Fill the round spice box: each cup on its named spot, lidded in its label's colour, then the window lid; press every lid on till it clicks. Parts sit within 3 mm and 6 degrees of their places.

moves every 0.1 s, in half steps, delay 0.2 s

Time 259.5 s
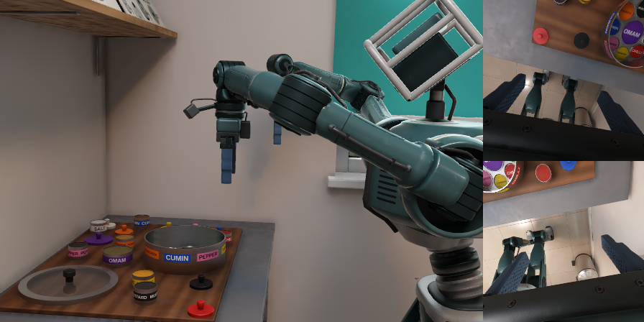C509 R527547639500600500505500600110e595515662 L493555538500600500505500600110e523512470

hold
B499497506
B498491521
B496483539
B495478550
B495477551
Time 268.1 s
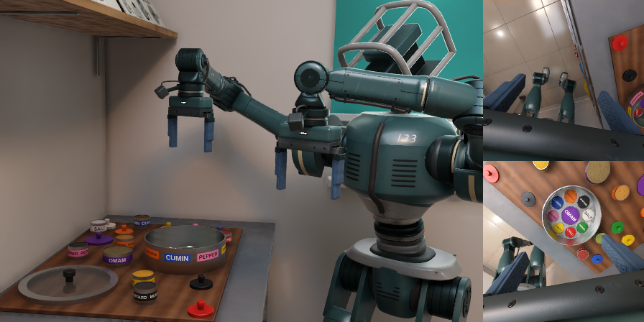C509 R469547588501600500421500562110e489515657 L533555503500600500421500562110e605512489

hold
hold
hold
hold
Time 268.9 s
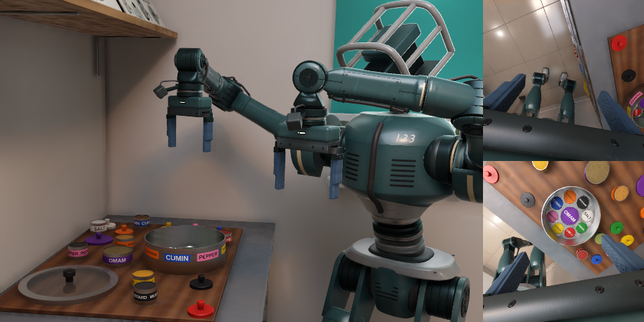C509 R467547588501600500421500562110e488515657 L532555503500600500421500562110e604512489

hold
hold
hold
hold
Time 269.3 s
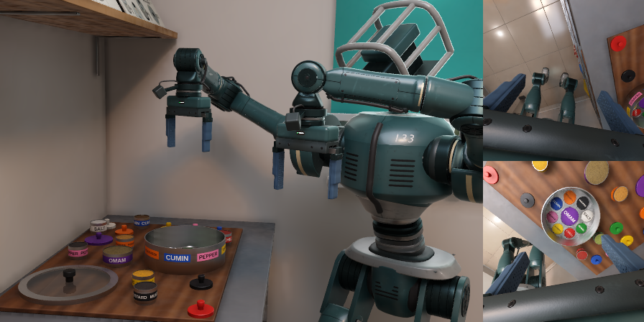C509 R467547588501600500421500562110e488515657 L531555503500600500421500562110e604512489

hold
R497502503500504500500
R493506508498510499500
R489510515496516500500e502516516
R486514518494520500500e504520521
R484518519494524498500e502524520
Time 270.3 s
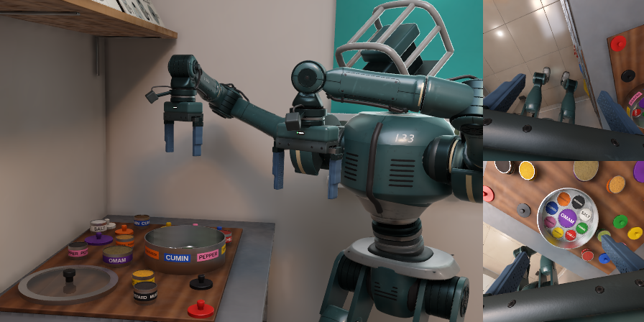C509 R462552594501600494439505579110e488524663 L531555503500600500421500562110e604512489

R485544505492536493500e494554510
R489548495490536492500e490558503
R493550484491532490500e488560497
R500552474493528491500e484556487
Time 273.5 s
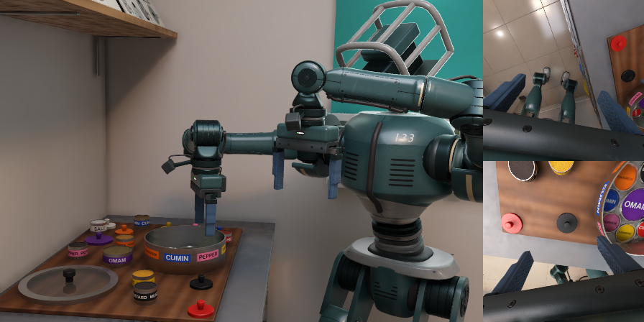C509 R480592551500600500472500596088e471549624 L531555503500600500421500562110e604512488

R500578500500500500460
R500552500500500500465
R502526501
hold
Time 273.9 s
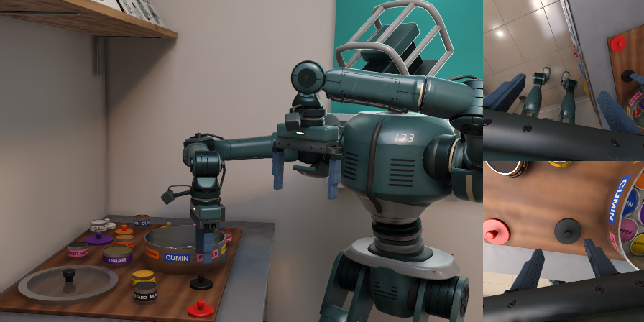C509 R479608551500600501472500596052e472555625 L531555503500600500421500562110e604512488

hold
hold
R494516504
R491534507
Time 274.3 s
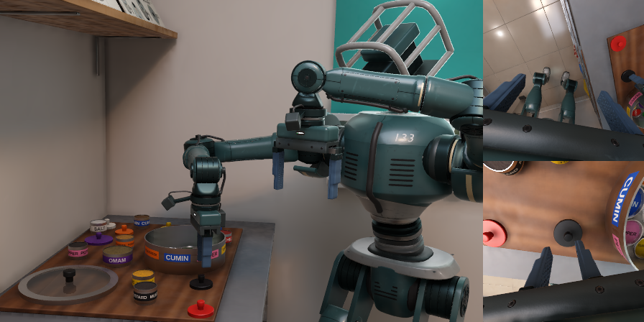C509 R480609552500600500472500596035e472556625 L531555503500600500421500562110e604512488

R493546508
R495548507499500502492
R497540503
R499528502
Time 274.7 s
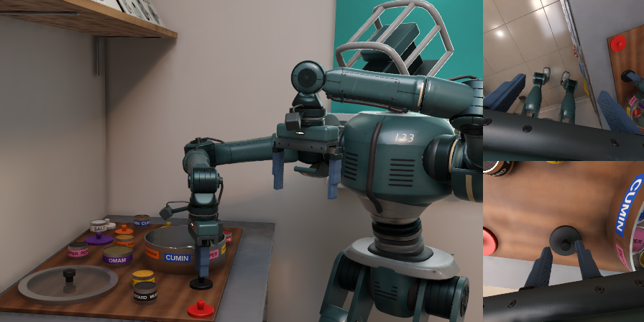C509 R478618553500600500472499596032e472558627 L531555503500600500421500562110e604512488

R500516500
hold
R500504500501500498472
hold
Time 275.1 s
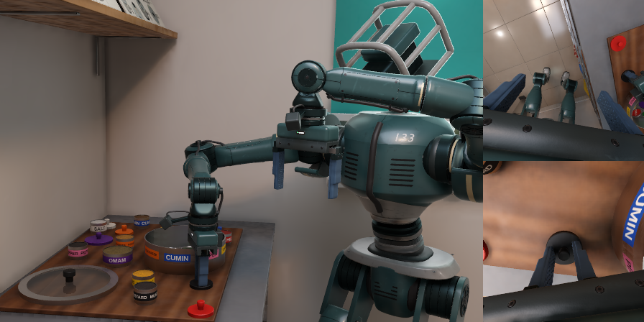C509 R478621553499600500473500596027e473559627 L532555503500600500421500562110e604512488

hold
hold
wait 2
R500478500
R498450499
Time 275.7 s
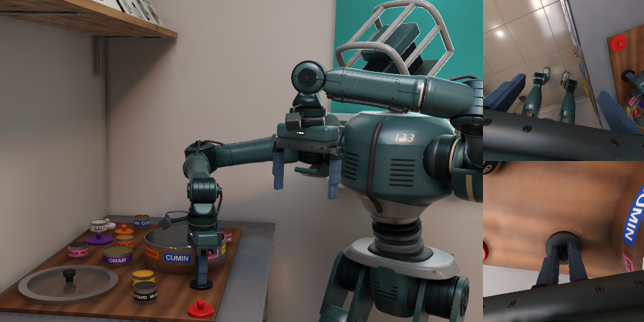C509 R478621553500600500473500596014e473560627 L531555503500600500421500562110e604512488

R490420492499506502500
R478412485499512502500
R451434467500512500500e495472465
R425466450501512498500
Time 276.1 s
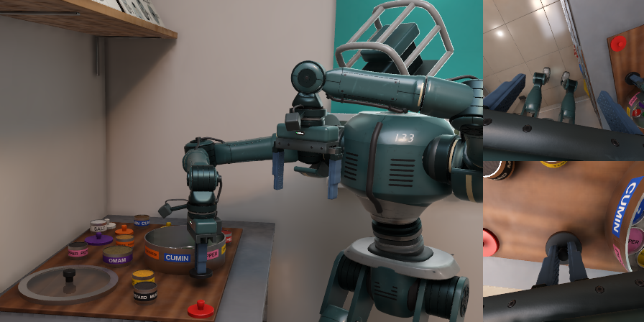C509 R476609552499600500475500597014e472555626 L531555503500600500421500562110e604512488

R412488440500514500500
R411498438499514502500
R412500440499514502500
R415500444499512502500
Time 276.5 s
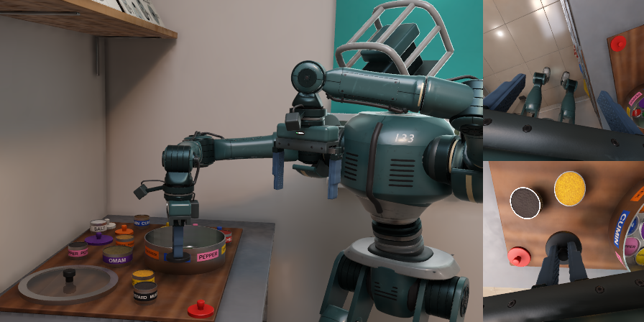C509 R460602541501600500485500599014e472553613 L531555503500600500421500562110e604512489

R434500456499510502500
R456502471501506503500
R476500486
R491500494499500502500
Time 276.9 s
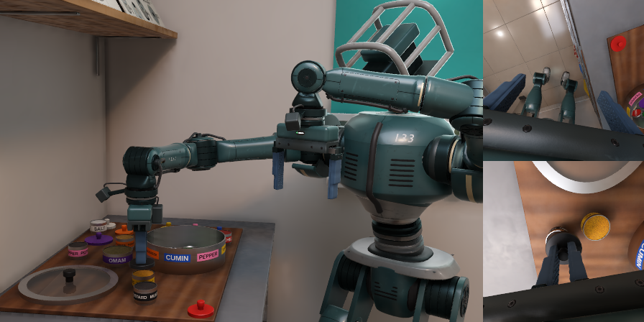C509 R445602531501600500494500600014e475551598 L531555503500600500421500562110e604512489

hold
hold
R513512499500500506500
R526522500499500513500
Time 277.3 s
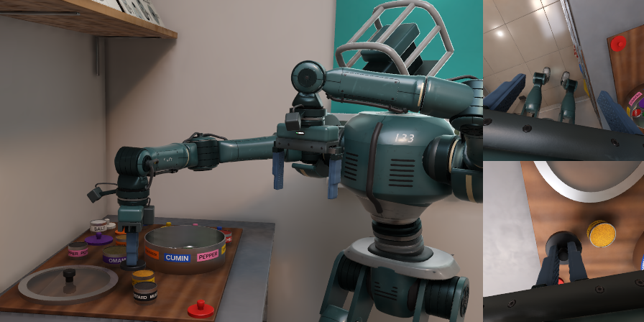C509 R443602530500600500494500600014e475551597 L531555503500600500421500562110e604512489

R532526500498500516500
R533528498498500516500
R524528499500500511500
R513526499500500504500
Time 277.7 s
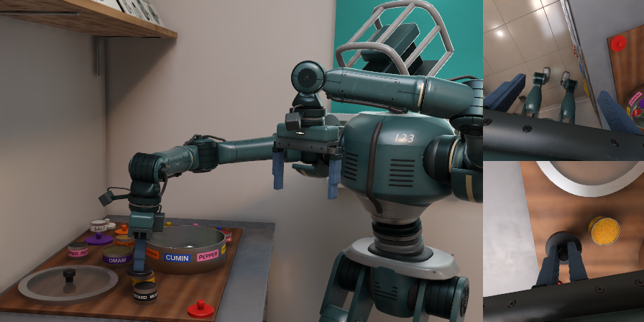C509 R448606530490599499494500600014e474554602 L531555503500600500421500562110e604512489

R504522500
R500518500
R494508500
R492504499499500497500
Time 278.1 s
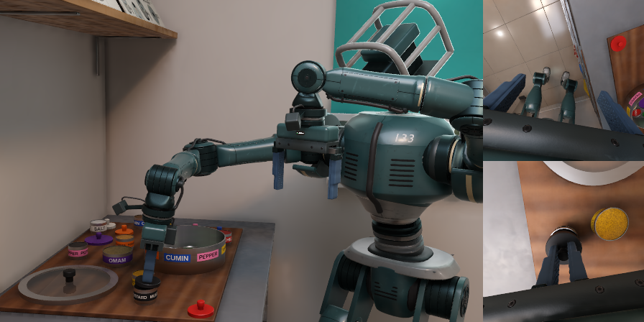C509 R451612529486599500494500600014e474556603 L531555503500600500421500562110e604512489

R491506501500500485500
R494510500502500475500
R496518498501500481500
R498526499501500492500
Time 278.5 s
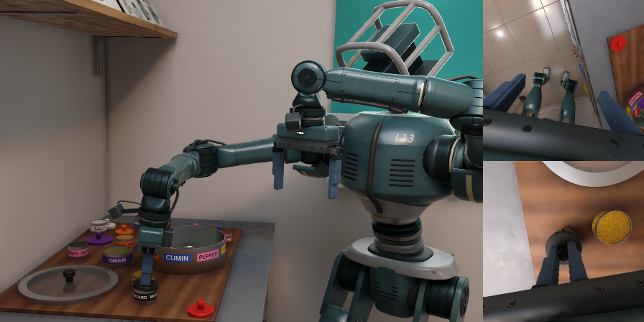C509 R449612530494600499495500600014e474556600 L532555503500600500421500562110e604512489

R500528500
R500534500
R500536500
hold
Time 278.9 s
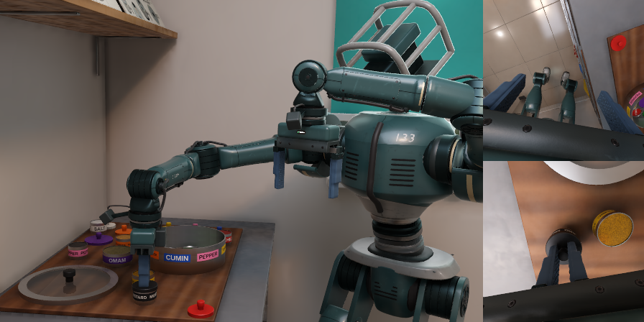C509 R449613530500600500495500600014e475557599 L532555503500600499421500562110e604512489

hold
R500516500
R500494500
R500460500
R501426503500502500500
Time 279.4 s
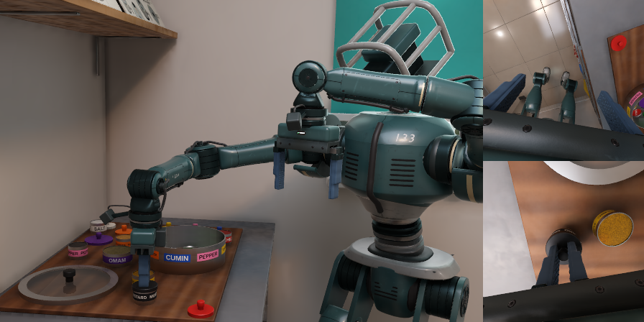C509 R449613529500600500495500600014e475557599 L531556503500600500421500562110e604512488

R501406513500508500500
R497406529500512500500
R495432560500512500500
R497466592500512500500
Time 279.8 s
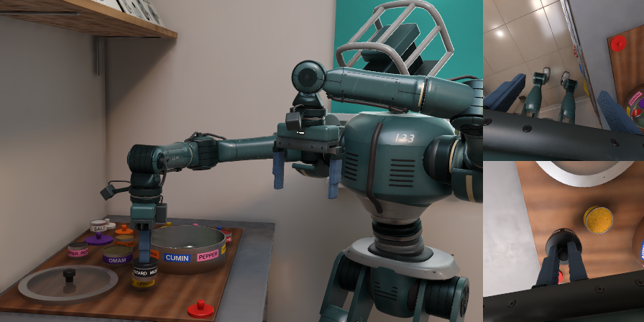C509 R449595532500600500499500600014e473549602 L531555503500600500421500562110e604512489

R495490608500512500500
R494498610501512498500
R496500611501512498500
R496500611500514500500
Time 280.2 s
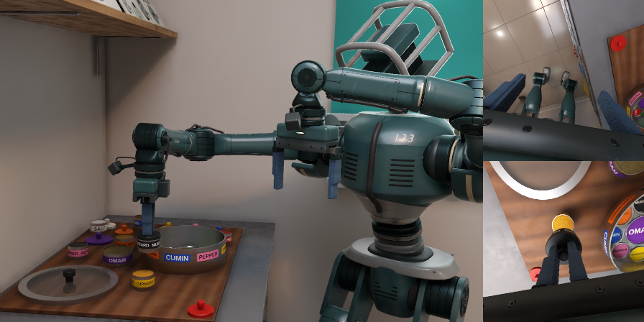C509 R448591554500600500508500600014e471549624 L531555503500600500421500562110e604512489

R494502610500514500500
R494502610501512498500
R495500608501512498500
R495500602501512498500
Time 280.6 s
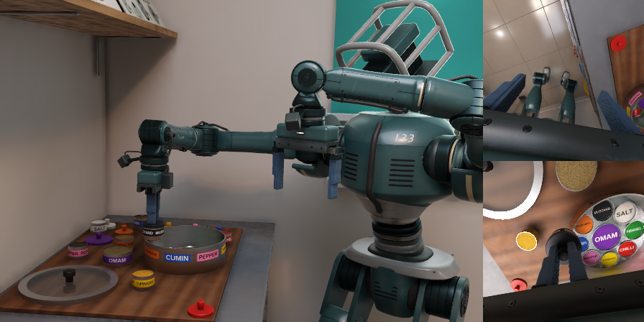C509 R447591578500600500518501598014e476548646 L531555503500600500421500562110e604512489

R495500582502508501500
R497500555502506501500
R498500525
R500500506
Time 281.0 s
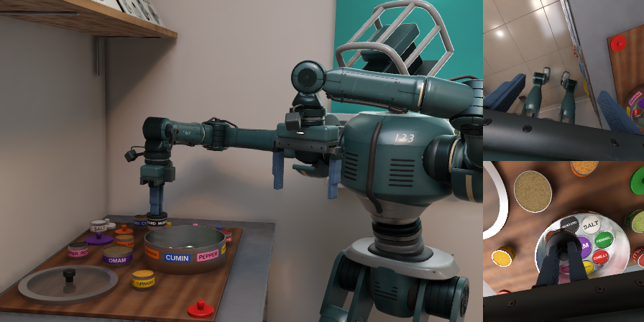C509 R446591596500600500525500597014e482546661 L531555503500600500421500562110e604512489

hold
hold
R504518502
R507540503
R505556504
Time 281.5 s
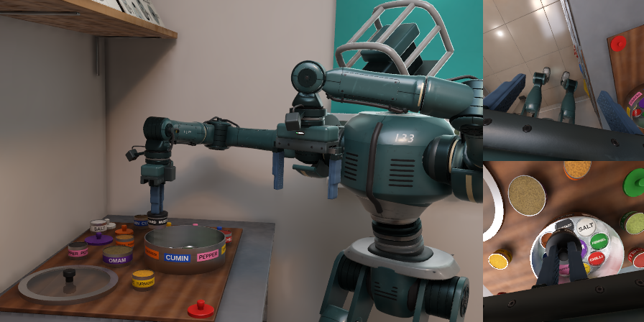C509 R446592597500600500525500597014e483546661 L531555503500600500421500562110e604512489

R502564501
R500560500498500499500
R500550500
R499534502
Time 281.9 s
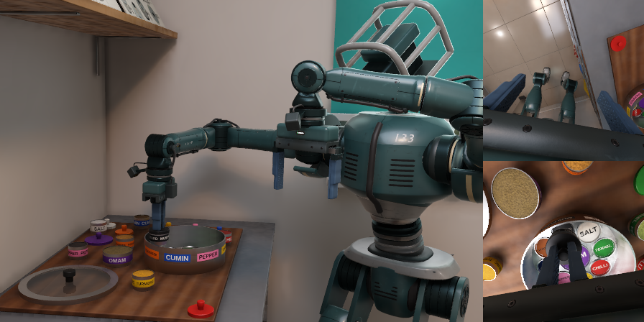C509 R447605598500600500526500597014e484547662 L531555503500600500421500562110e604512489

R500524500
R500518500
R500514500
hold
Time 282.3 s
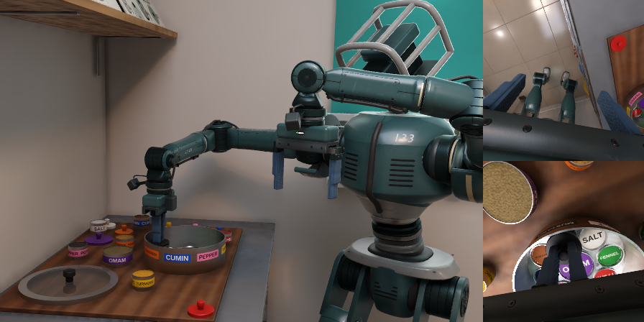C509 R447611598500600500526500597014e484548662 L531555503500600500421500562110e604512489

R502504501
hold
hold
R502500501501498498510
hold
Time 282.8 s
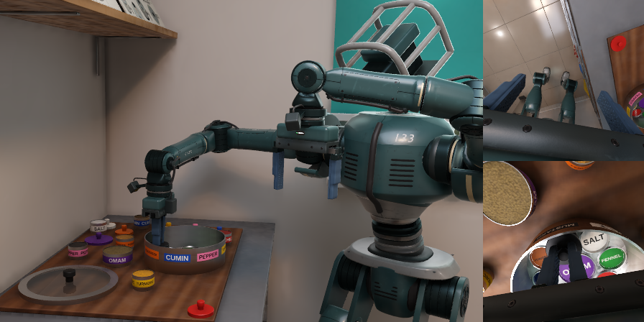C509 R447612598499600500526500597014e484548662 L531555503500600500421500562110e604512489

R500500500500500500500
hold
R498486499
R498462499
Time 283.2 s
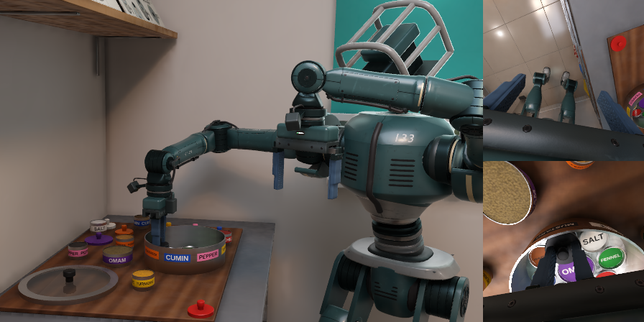C509 R447612598500600500525500597024e484548662 L531555503500600500421500562110e604512489

R490444513501500503500
R474438537502500505500
R453452561503502508500
R442478578503502510500
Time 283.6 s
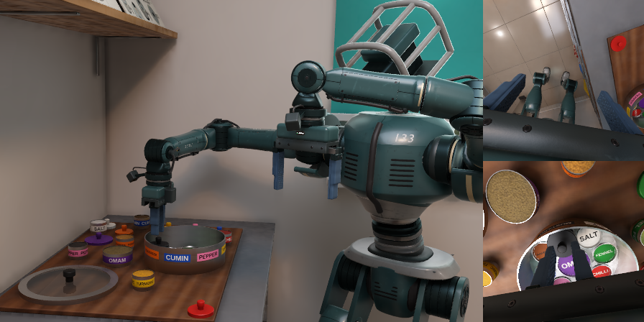C509 R444602601498600500525500597024e485546664 L531555503500600500421500562110e604512489

R436496588503500510512
R435500590503500508500e520498525
R435500590503500508500e515500521
R436500588503500510500e509500515
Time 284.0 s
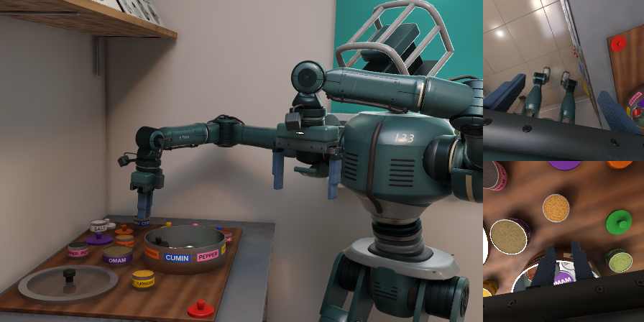C509 R431599620491600502526500597033e489545670 L531555503500600500421500562110e604513489

R436500588504500510500
R436500588504500510500
R436500588503500510500
R436500588503500510500
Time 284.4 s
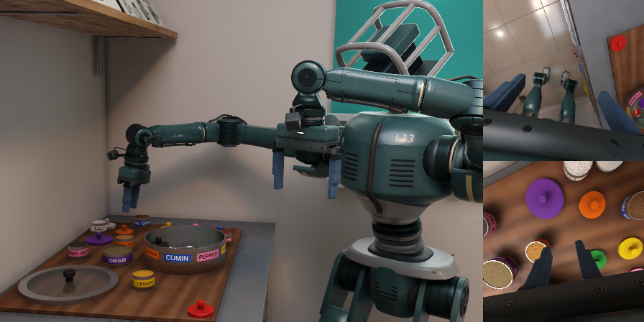C509 R417599639485599504526500597036e491544672 L531555503500600500421500562110e604512489

R437500586503500510500
R434498588504500510500
R438510583504500510500
R444530574503500510500
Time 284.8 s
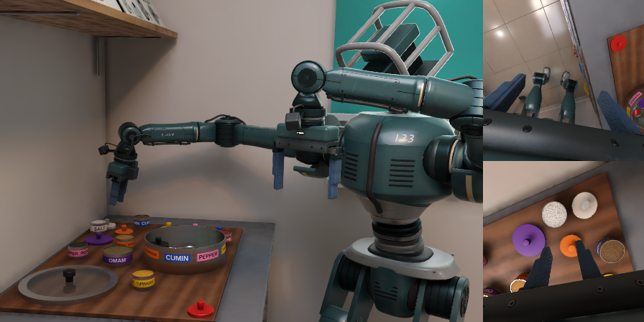C509 R403599659478597506526500597036e489545669 L531555503500600500421500562110e604512489

R458542554503500508500
R479546526502500505500
R493536508500500504500
R497516501
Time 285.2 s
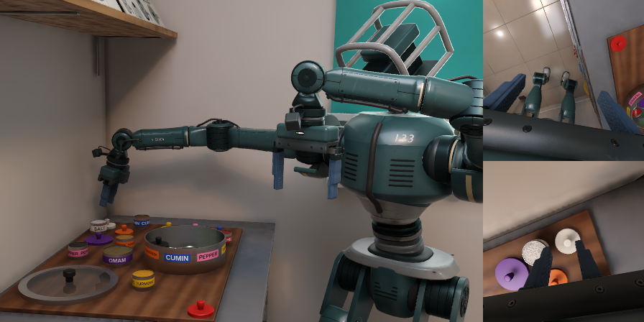C509 R394607671473596507526500597036e484548663 L531555503500600500421500562110e604512489

hold
hold
hold
R500516500
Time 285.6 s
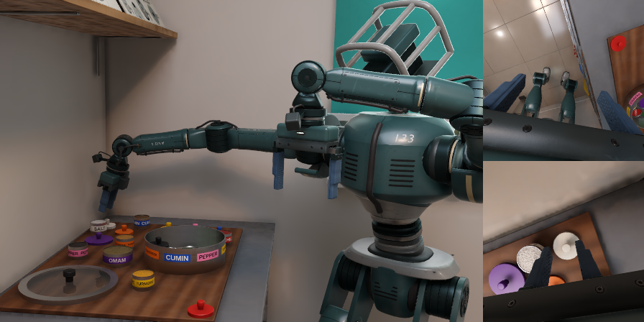C509 R394609671471595507526500597036e484548663 L531555503500600500421500562110e604512489

R501534503
R502546501
R502548501500500500492
R500540500
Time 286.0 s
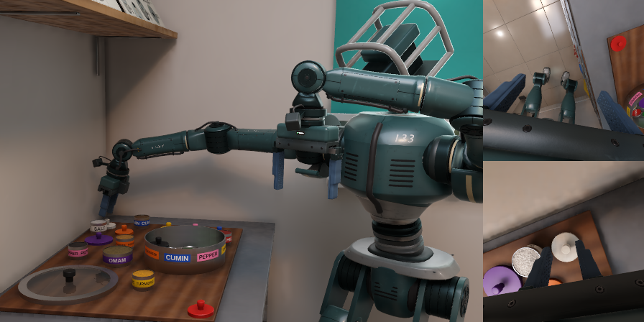C509 R394615672471595508526500597036e484549662 L531555503500600500421500562110e604512489

R500528500
hold
R500508500501500498472
hold
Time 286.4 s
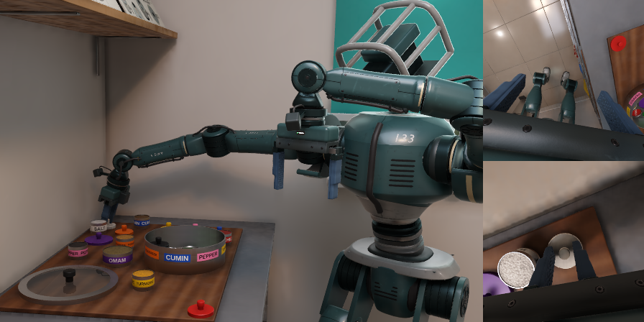C509 R394620672470595508526500597028e483551661 L532555503500600500421500562110e604512489

R501508503
hold
hold
hold
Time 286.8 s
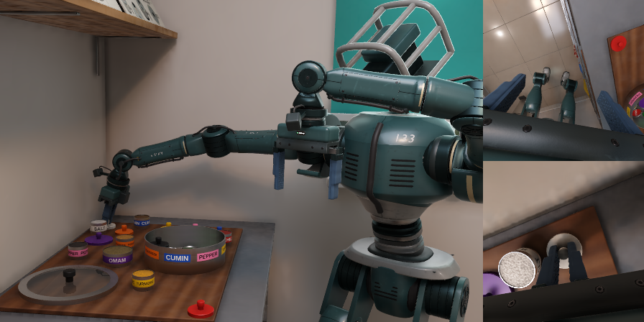C509 R394620671471595507526500596014e482551660 L532555503500600500421500562110e604512489

R500482500
R500452500501498498500
R496418494500494500500
R492404482499492502500
R480426453500490500500
